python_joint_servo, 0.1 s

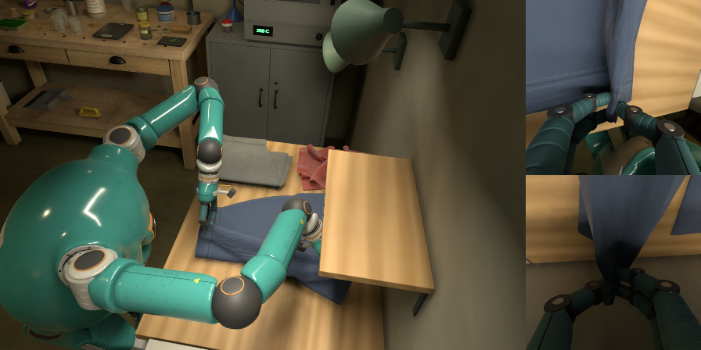R joints 125 58 -89 93 62 -77 -3, 692 -171 913, 61 -21 -76, 32 95 0, 0, tips 0 -8 142, 12 8 144, -12 7 144. L joints 120 70 -77 138 -74 62 -15, 321 43 881, -12 -37 -92, -28 -88 39, 0, tips 0 9 142, 12 -9 145, -12 -9 145. Torso joints 355. Base. Camera 358 -749 1783, 12 74 -66, 99 -14 3
right.servo_j([2.181, 1.007, -1.557, 1.628, 1.083, -1.347, -0.045])
right.gripper.move(0.000)
right.move_thumb(0.000, -0.008, 0.142)
right.move_index(0.012, 0.008, 0.144)
right.move_middle(-0.012, 0.007, 0.144)
left.servo_j([2.090, 1.217, -1.338, 2.411, -1.290, 1.075, -0.253])
left.gripper.move(0.000)
left.move_thumb(0.000, 0.009, 0.142)
left.move_index(0.012, -0.009, 0.145)
left.move_middle(-0.012, -0.009, 0.145)
torso.move(0.355)
base.move(0.000, 0.000, 0.000)

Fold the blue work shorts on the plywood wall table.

right.servo_j([2.181, 1.006, -1.557, 1.627, 1.082, -1.348, -0.045])
right.move_thumb(0.000, 0.014, 0.129)
right.move_index(0.012, -0.010, 0.135)
right.move_middle(-0.012, -0.010, 0.135)
left.servo_j([2.091, 1.214, -1.338, 2.412, -1.292, 1.074, -0.249])
left.move_thumb(0.000, -0.013, 0.130)
left.move_index(0.012, 0.009, 0.136)
left.move_middle(-0.012, 0.008, 0.136)
base.move(0.000, 0.001, 0.000)
